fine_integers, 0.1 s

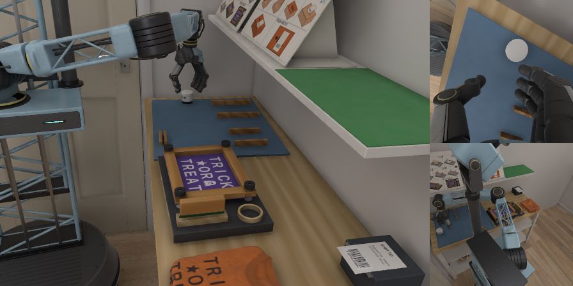R -160 667 109, -8 -1 -100, -22 98 0, 65, tips 0 -45 176, 30 43 178, 0 43 178, -30 43 178. Base. Camera 1329 225 621, -83 32 -45, 34 94 4
-16043,66741,10948,3384,-30410,77,6509,0,-4545,17610,3034,4292,17841,0,4293,17824,-3034,4287,17821,0,0,0

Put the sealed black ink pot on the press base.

-20681,68176,10509,2313,-30388,1,6603,0,-4592,17615,3034,4325,17846,0,4394,17818,-3034,4324,17826,1,0,1
